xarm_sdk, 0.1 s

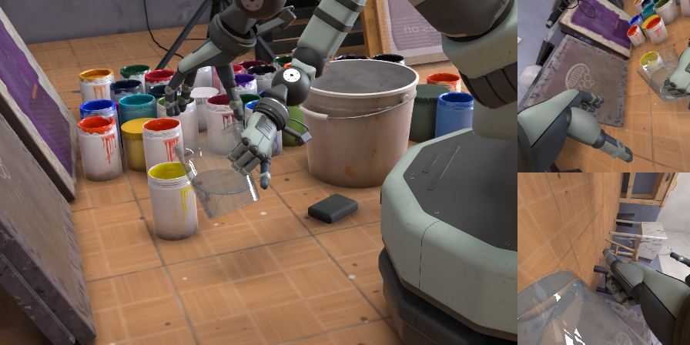R 523 69 198, 58 44 -69, -49 86 14, 0, tips 55 81 65, 19 39 55, 5 38 51, -10 36 46. L 479 195 365, 0 0 -100, -100 0 0, 81, tips 13 10 103, 18 -89 104, 3 -89 105, -11 -90 102. Camera -35 1045 710, 42 -81 -41, -90 -44 -4
right.set_servo_cartesian([522.8, 68.6, 198.4, 168.2, 45.3, -158.9])
right.set_gripper_position(0)
right.move_thumb(54.9, 80.7, 65.1)
right.move_index(18.7, 38.7, 54.7)
right.move_middle(4.7, 37.9, 50.9)
right.move_ring(-10.1, 36.4, 45.9)
left.set_servo_cartesian([479.4, 195.2, 364.9, 179.9, -0.1, -90.0])
left.set_gripper_position(850)
left.move_thumb(12.6, 10.3, 103.3)
left.move_index(17.7, -89.0, 104.3)
left.move_middle(3.4, -89.5, 105.3)
left.move_ring(-10.5, -90.1, 102.1)

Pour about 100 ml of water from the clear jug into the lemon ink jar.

right.set_servo_cartesian([541.5, 68.9, 204.6, 166.5, 42.6, -167.3])
right.move_thumb(54.3, 80.0, 66.5)
right.move_index(18.7, 39.6, 52.8)
right.move_middle(4.6, 39.4, 48.6)
right.move_ring(-10.2, 37.7, 44.3)
left.set_servo_cartesian([479.3, 195.1, 365.1, 179.9, 0.0, -90.0])
